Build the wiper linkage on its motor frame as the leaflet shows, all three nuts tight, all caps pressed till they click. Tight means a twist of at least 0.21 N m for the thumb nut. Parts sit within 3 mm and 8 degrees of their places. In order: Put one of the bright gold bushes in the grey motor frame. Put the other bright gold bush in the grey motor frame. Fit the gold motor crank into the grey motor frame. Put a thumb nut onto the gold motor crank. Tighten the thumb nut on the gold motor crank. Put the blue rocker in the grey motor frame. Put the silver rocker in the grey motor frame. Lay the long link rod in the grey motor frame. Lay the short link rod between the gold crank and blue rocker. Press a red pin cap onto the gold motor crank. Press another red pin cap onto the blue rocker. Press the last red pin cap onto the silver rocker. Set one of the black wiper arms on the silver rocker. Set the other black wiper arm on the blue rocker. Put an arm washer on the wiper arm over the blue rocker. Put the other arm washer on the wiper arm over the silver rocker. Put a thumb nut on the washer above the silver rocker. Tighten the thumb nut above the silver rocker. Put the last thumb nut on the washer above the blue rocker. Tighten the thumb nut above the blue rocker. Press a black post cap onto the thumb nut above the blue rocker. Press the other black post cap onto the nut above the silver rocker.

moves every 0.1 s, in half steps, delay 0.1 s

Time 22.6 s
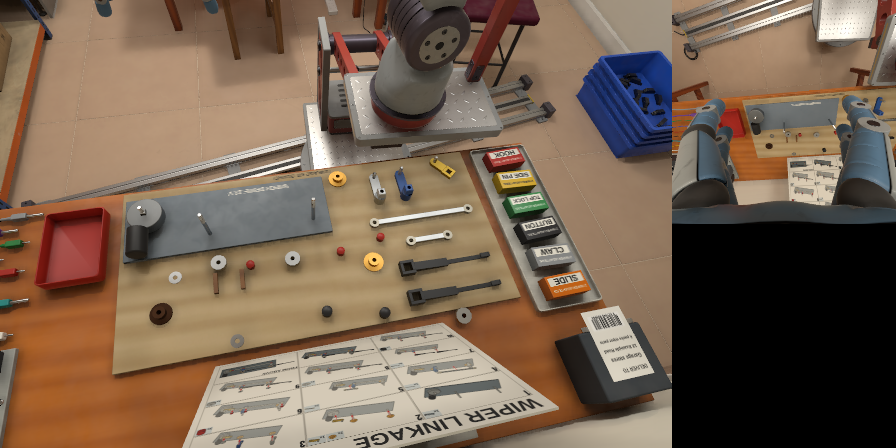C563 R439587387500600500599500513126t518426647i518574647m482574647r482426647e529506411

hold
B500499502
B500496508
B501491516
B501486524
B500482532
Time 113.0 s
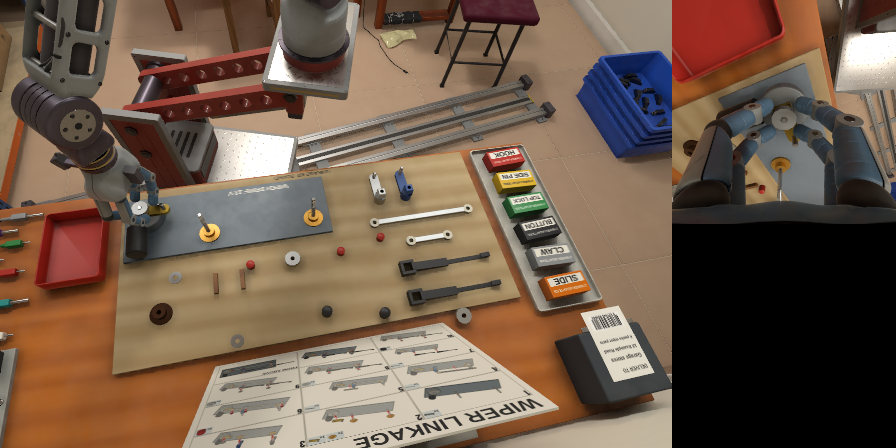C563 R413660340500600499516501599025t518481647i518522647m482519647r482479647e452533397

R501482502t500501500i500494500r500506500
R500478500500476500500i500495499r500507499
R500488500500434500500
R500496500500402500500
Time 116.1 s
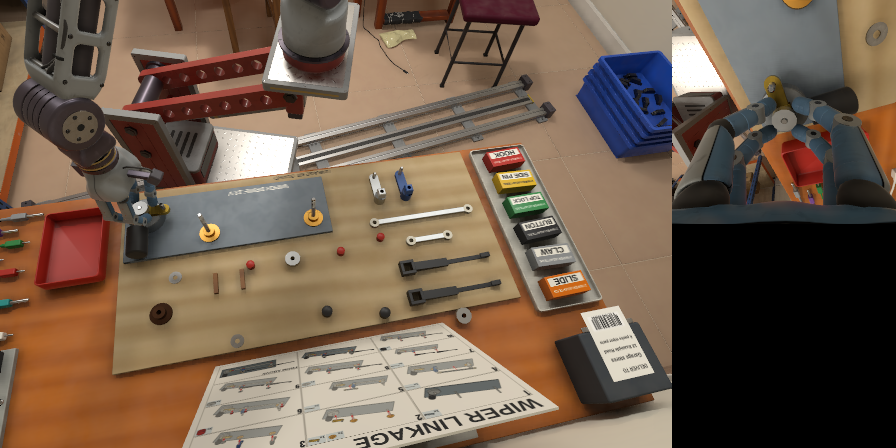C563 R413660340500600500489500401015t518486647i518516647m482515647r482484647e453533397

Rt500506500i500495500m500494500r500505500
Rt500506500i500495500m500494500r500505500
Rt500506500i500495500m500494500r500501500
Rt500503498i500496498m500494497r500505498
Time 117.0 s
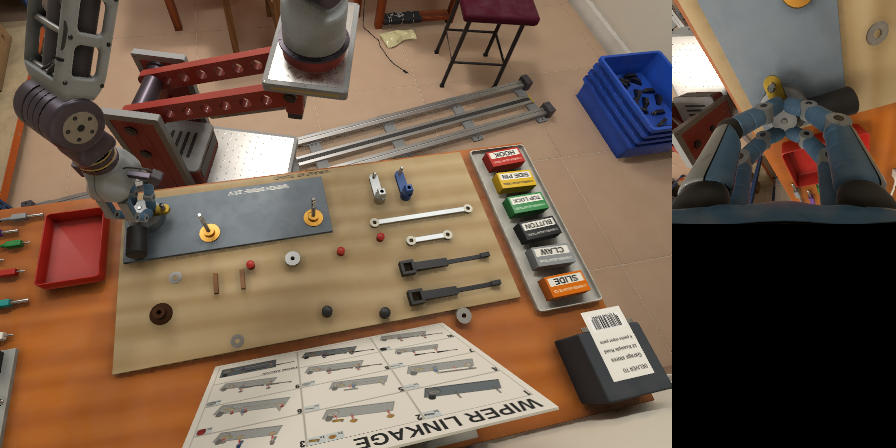C563 R413661340500600500488500401000t519494646i518507644m482507646r482494644e452533397

R498498501500618500500i500486493m500481491r500513493
R498498501500624500500
R498496501500628500500
R500496500500622500500
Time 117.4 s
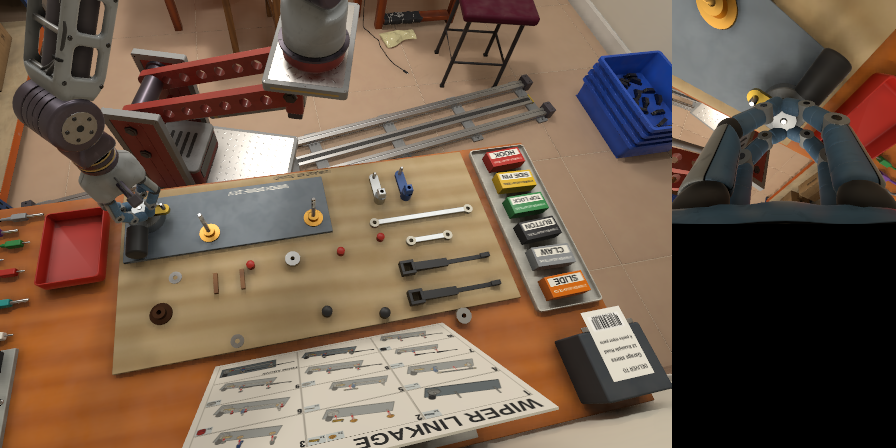C563 R413661340500600500425500434000t519494646i518504644m482508646r482496644e452533397

R500496500500582500500
R500496500t499513494
hold
Rr500511494
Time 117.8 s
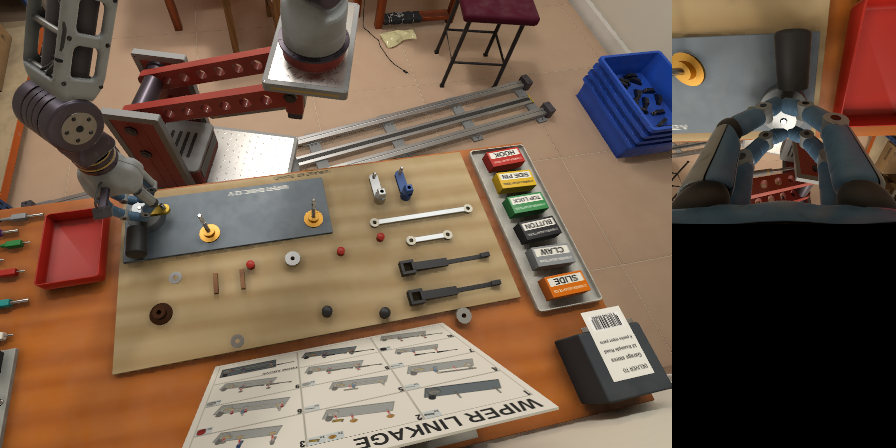C563 R413661340500600501401500483000t519493646i518503644m482508646r482498643e452533397

R500496500497508500500
hold
Rt499510495i500488494m500484492r500510495
Rt499501498i500497498m500494496r500500499
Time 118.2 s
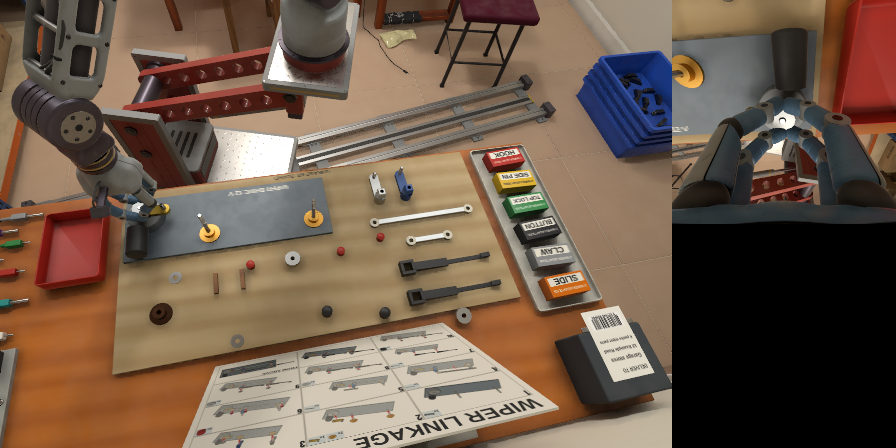C563 R413661340500600500401500485000t520494646i518506644m482507646r482497644e452533397

Rt499491500i500508501m500506500r500489502
Rt499488501i500512502m500511501r500486503
Rt499488501i500513502r500484503
Rt498490501i500509502r500483503
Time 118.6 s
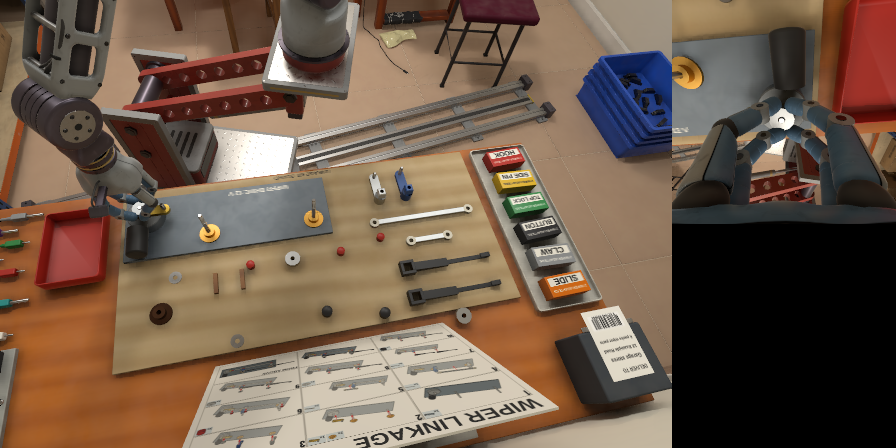C563 R413661340500600499401500487007t520488645i518511645m482512646r482494644e452533397

Rt499496500i500503500
Rt500501500m500501500r500499500
R500494500i500499500r500503500
R500482500
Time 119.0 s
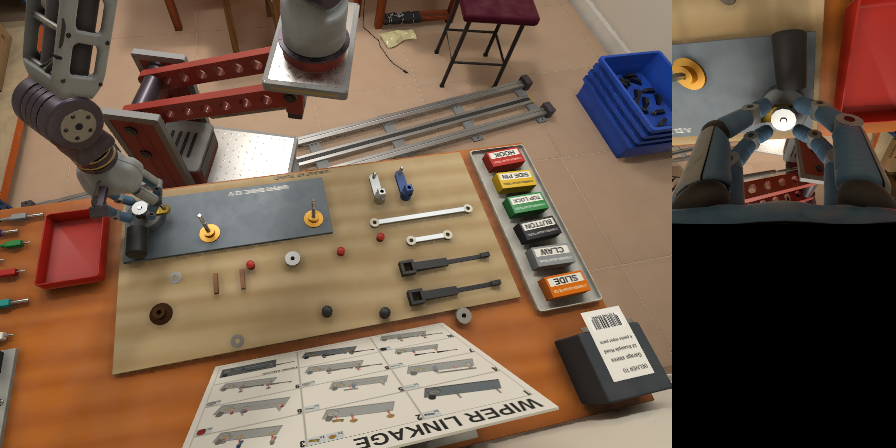C563 R413660340500600499401500487023t518480646i518519646m482518647r482478647e452533397

R500474500t500501500
R500472500
R500478500
R500488500
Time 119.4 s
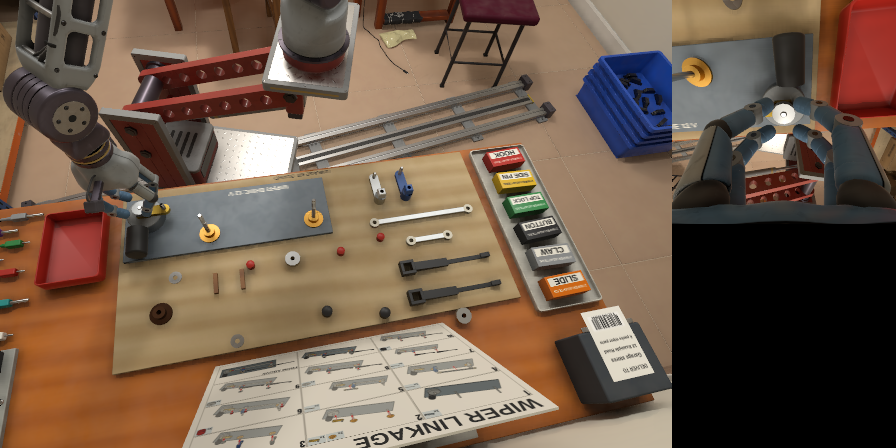C563 R413656340500600499401500487021t518482646i518518647m482518647r482482647e454531399

R500496500
hold
hold
Rt500497501i500503501m500503501r500497501
Rt500484505i500516504m500516504r500484504
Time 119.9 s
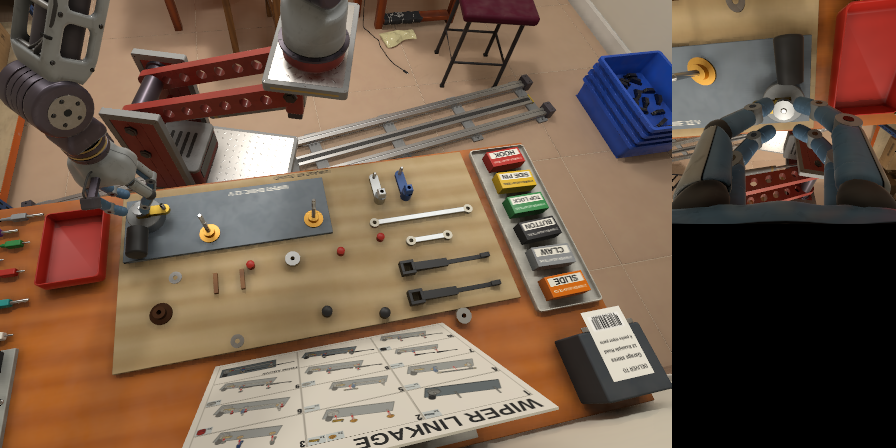C563 R413654340500600500401500486021t518482646i518518647m482518647r482482647e454530400

Rt500468505i500536504m500536504r500464504
Rt500454500i500546500m500548500r500452500
Rt500460496i500541496m500541496r500459496
Rm500525495
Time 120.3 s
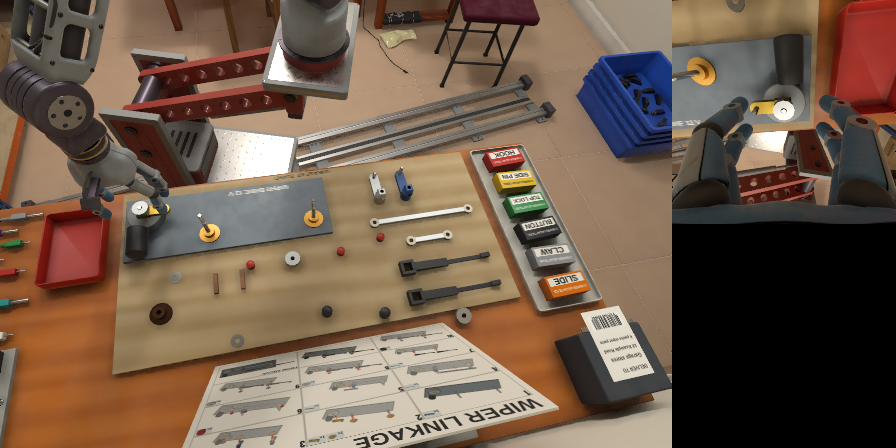C563 R413654340500600500401500486098t518443651i518556651m482557651r482443651e454530400

Rt500489497
hold
hold
R526502506t500508500i500498500m500498500r500502500
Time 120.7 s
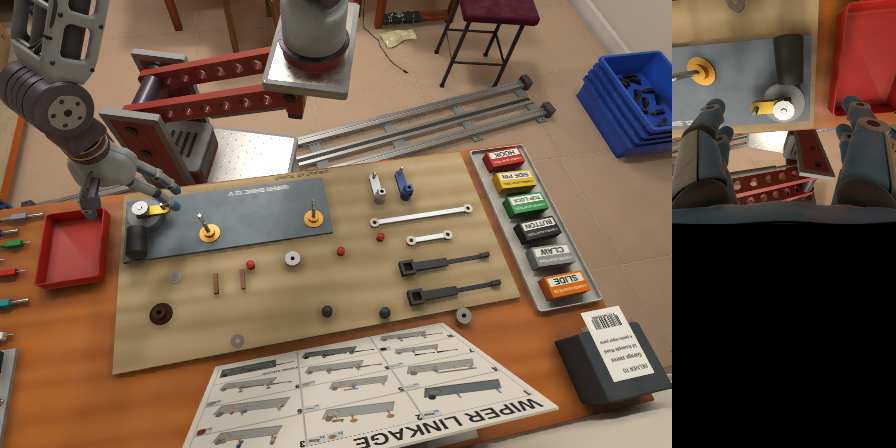C563 R413654340500600500401500486126t518426647i518573647m482574647r482427647e454530400

R558504513t500512500i500494500m500494500r500505500
R593504521501498502500t500512500i500491500m500491500r500508500
R612504524t500509499i500490499m500490499r500510499
R624506528t500506499i500490499m500490499r500510499
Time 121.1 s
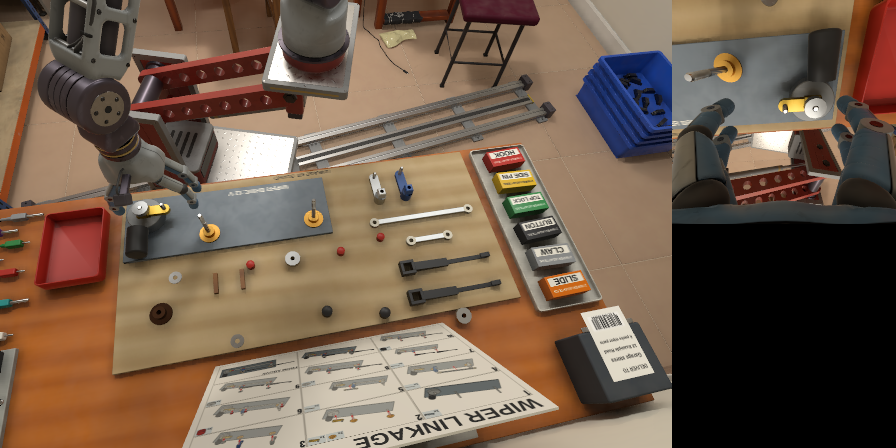C563 R427655343499600500401499486112t518438647i518566647m482566647r482434647e460527401

R625506530t500505500i500490500m500490500r500510500
R625506530500498497500t500504500i500489500m500490500r500510500
R625506530t500505500i500489500m500489500r500511500
R627506528t500506500i500488499m500488500r500511500
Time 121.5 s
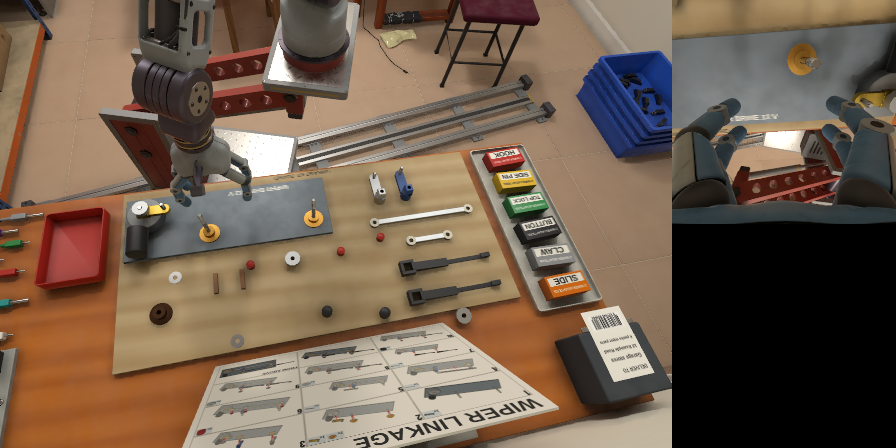C563 R453656349500600500401500485093t518445647i518553647m482554647r482446647e473521405

R627506528500498500500t500507500i500488495m500488495r500511496
R624506528t500507500i500488490m500488490r500512491
R625506530t500508499i500489487m500489487r500512487
R627506528500498497500t500508495i500490489m500490489r500511488
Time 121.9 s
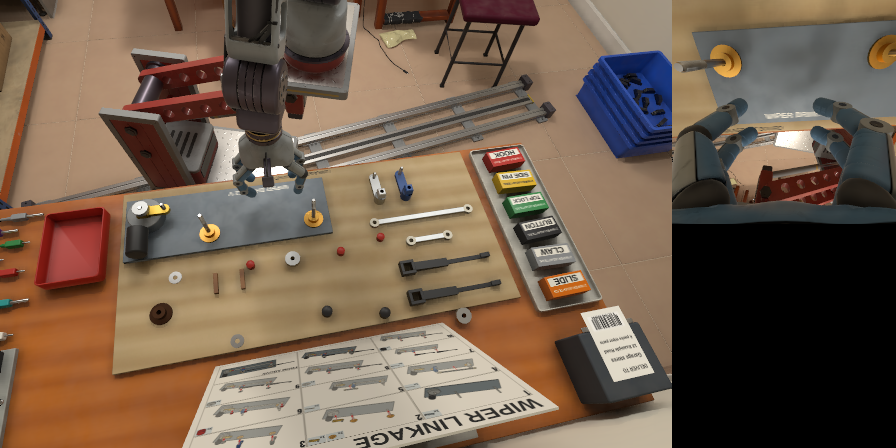C563 R479657355499600500401499484069t518453647i518537640m482538640r482461641e485517408

R627508528t500508492i500490493m500490493r500510492
R624506528t500509488i500490497m500490496r500510496
R624506528t500509489i500494499r500508499
R626506527t500510492i500496500
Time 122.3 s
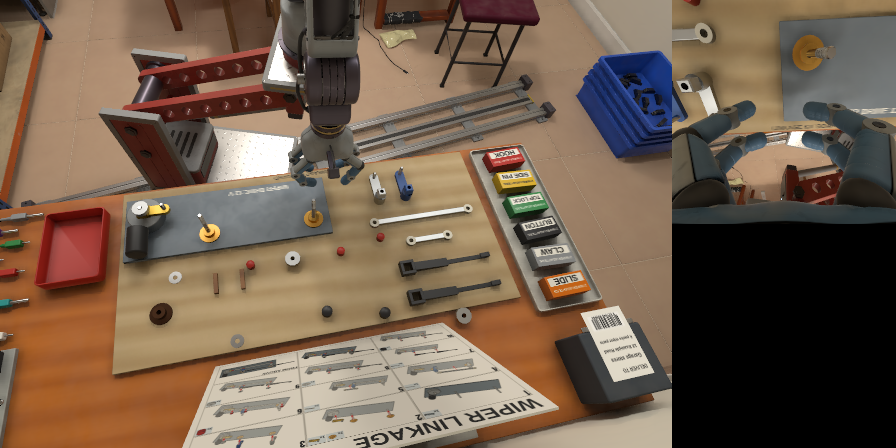C563 R505659361499600500401499483045t518465636i518525631m482526631r482474631e498515410

R627508528502498499500t500508496i500498500m500498500
R627506528t500507499
R623506526500498497500t500506500
R603504521t500504500
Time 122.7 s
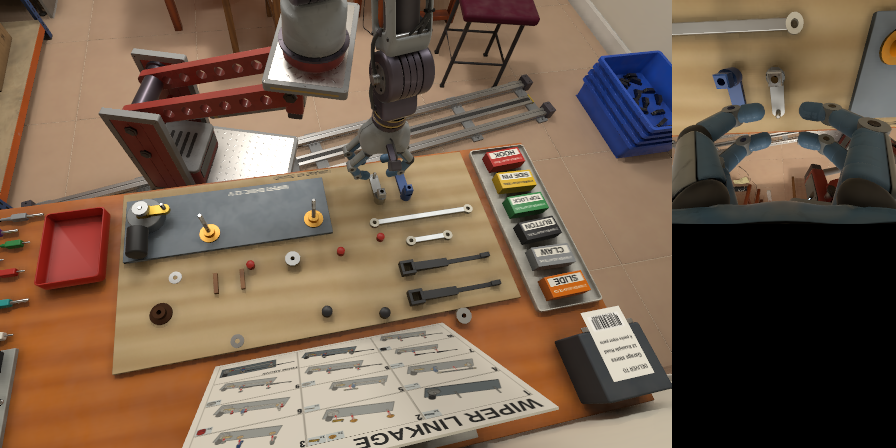C563 R531660367499600500402499482033t518475631i518523631m482523630r482477631e511516412

R576504515
R542502507
hold
R502500499
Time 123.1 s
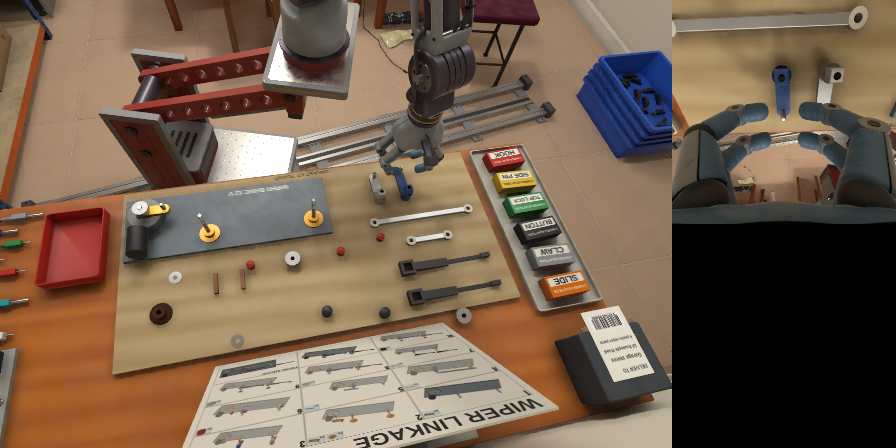C563 R545661370500600500402500482029t518477631i518523631m482523630r482478631e519517413

hold
hold
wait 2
R499500498
hold
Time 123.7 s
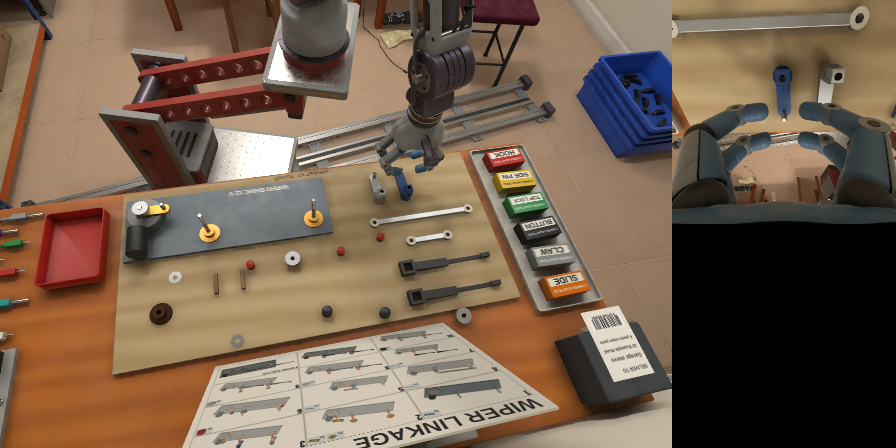C563 R545661370500600500402500482029t518477631i518523631m482523630r482478631e519517413

hold
hold
R502518499498498501500
R502538499
R501552502
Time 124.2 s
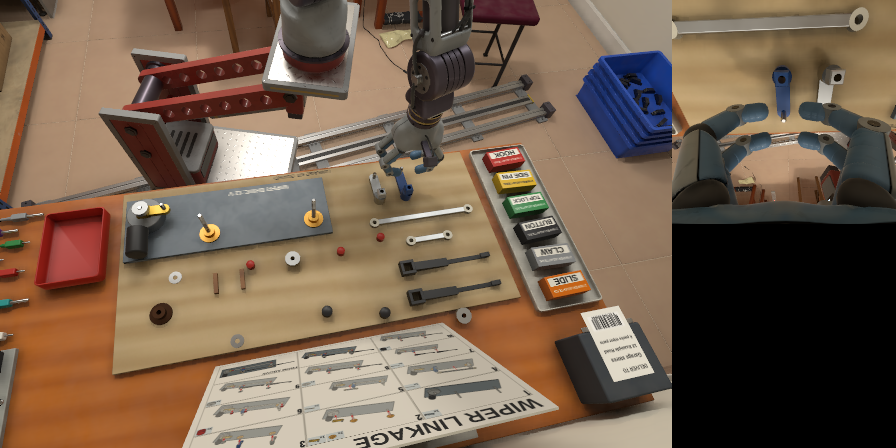C563 R545662370500600500402500481029t518478631i518523631m482523630r482478631e520518412

R500554500
R500548500
R500536500
R498518501
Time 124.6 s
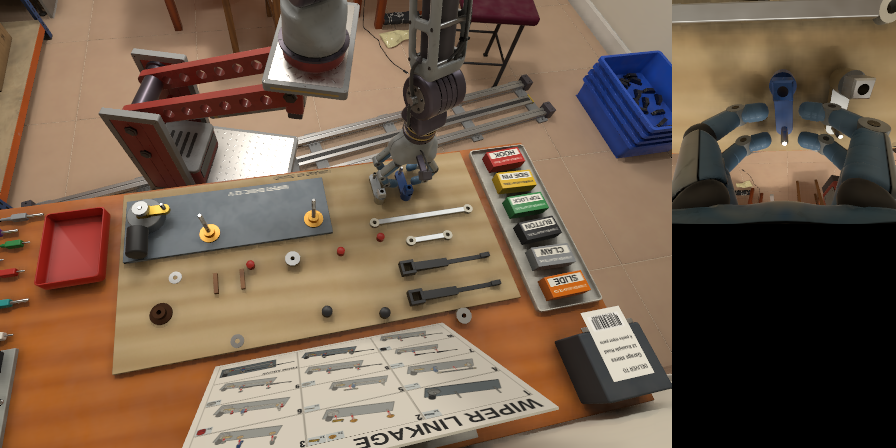C563 R545673370500600500402500481029t518478631i518523631m482523630r482478631e525524404

R500506500
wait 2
Rt500502500i500497500m500497500r500503500
Rt500504500i500495500m500495500r500505500
hold
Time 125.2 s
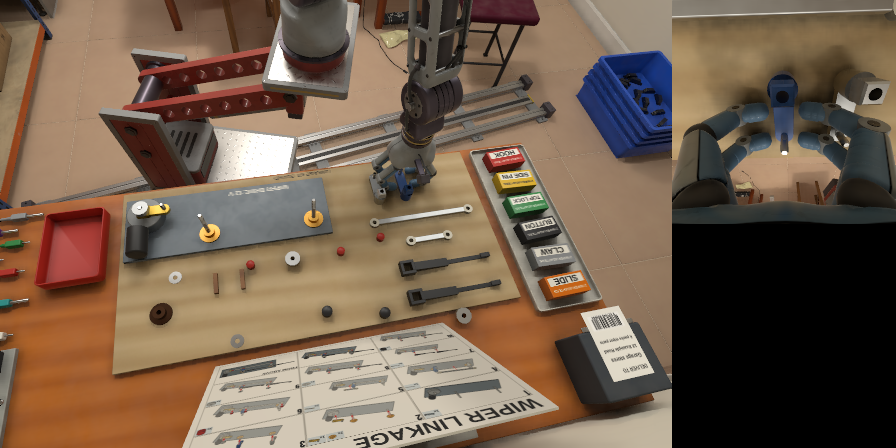C563 R545675370500600500402500481029t518478631i518522631m482522630r482478630e526525403

Rt500503500i500495500m500495500r500505500
Rt500503500i500495500m500495500r500505500
Ri500495500m500495500
Rt500503500i500501500m500495500r500505500
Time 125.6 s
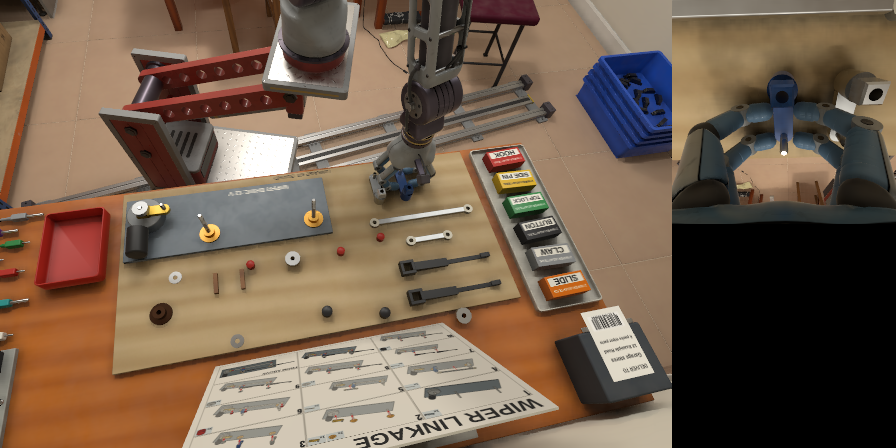C563 R545675370500600499402500481019t518482630i518517630m482517630r482484630e526525403

Rt500499500i500499500m500499500r500501500
Rt500502498i500494497m500495497r500505497
Rt500505496i500488494m500491494r500509494
Rt500508496i500487493m500488493r500512493
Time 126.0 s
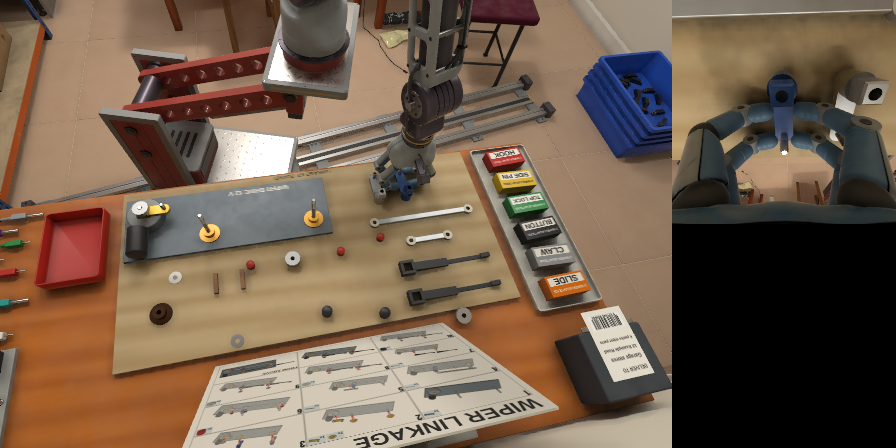C563 R545675370500600500402500481018t518483630i518516631m482515631r482485631e526525403

Rt500507497
R500496500i500489495
R500486500
R494466499
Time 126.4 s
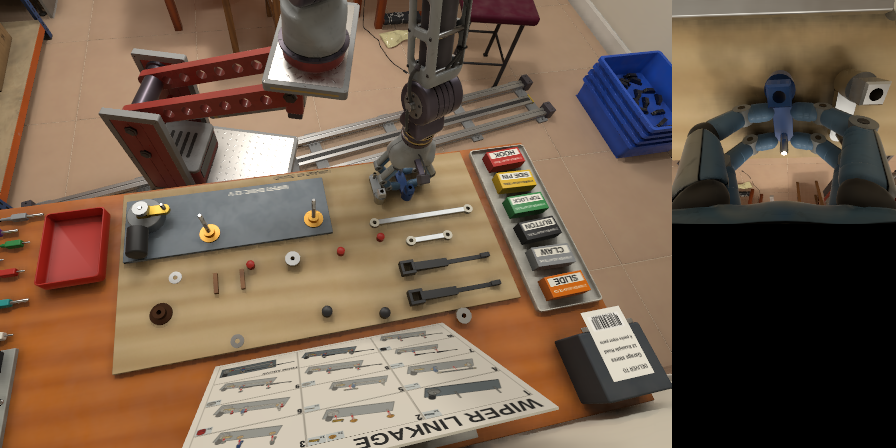C563 R545675370500600500402500481015t518483630i518514630m482514630r482485630e526525403

R488444496
R462436490
R423440483
R394450477
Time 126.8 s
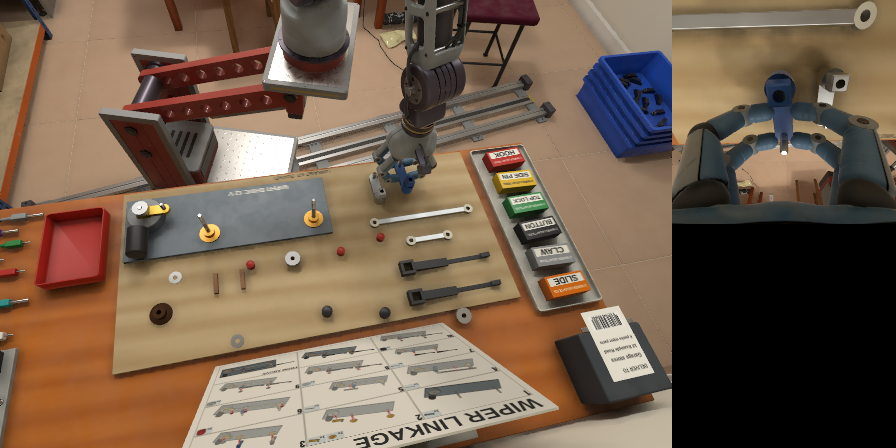C563 R541665369500600499402500481015t518483630i518514630m482514630r482485630e520519410

R381460473
R378466473
R376468472
R376468472
